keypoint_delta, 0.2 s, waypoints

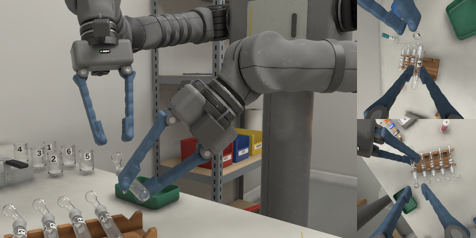R -111 113 589, 15 96 -22, -91 5 -41, 28. L -65 170 495, -72 70 -4, 66 69 30, 16. Camera 267, 0 14 99, 100 1 0

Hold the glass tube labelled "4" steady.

R500500500499500500499500500 L500500500489490496510512505
